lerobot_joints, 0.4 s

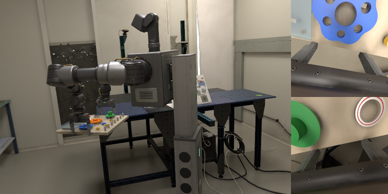R joints 91 29 -111 92 -71 0 58, 544 -244 96, 0 -2 -100, 100 8 -1, 101. L joints 93 14 -113 95 -69 1 -95, 515 125 95, 0 2 -100, -100 -8 0, 102. Torso joints 782. Base. Camera -380 1229 574, 37 -91 -20, -93 -37 -7
{"right_j1.pos": 91.4, "right_j2.pos": 28.7, "right_j3.pos": -111.1, "right_j4.pos": 91.9, "right_j5.pos": -70.8, "right_j6.pos": 0.1, "right_j7.pos": 58.4, "right_grip.pos": 92, "left_j1.pos": 92.5, "left_j2.pos": 14.0, "left_j3.pos": -113.2, "left_j4.pos": 94.6, "left_j5.pos": -68.5, "left_j6.pos": 0.5, "left_j7.pos": -95.1, "left_grip.pos": 92, "t1.pos": 781.6, "forward.pos": 0.0, "left.pos": 0.0, "turn_left.pos": 0.0}

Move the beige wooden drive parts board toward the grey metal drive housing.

{"right_j1.pos": 91.4, "right_j2.pos": 28.4, "right_j3.pos": -109.7, "right_j4.pos": 92.8, "right_j5.pos": -69.4, "right_j6.pos": 1.1, "right_j7.pos": 59.4, "right_grip.pos": 92, "left_j1.pos": 92.6, "left_j2.pos": 13.8, "left_j3.pos": -111.7, "left_j4.pos": 94.9, "left_j5.pos": -66.7, "left_j6.pos": 0.4, "left_j7.pos": -94.1, "left_grip.pos": 92, "t1.pos": 782.3, "forward.pos": 2.6, "left.pos": 0.0, "turn_left.pos": -0.3}
